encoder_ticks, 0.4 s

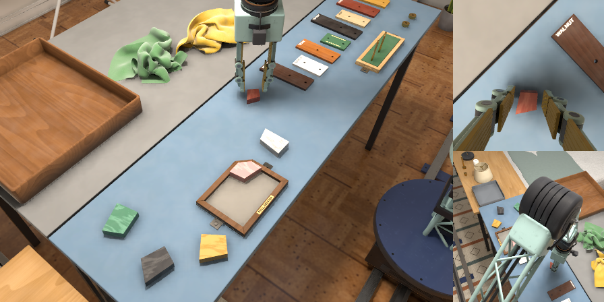R joints -26 46 110 0 24 -102, 688 315 50, 0 0 -100, -79 -61 0, 52. Torso joints 155. Camera 224 1064 799, 38 -51 -77, -80 -60 0
1756,2572,3302,2043,2317,890,52,155

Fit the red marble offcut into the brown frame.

1756,2584,3302,2042,2305,892,52,155
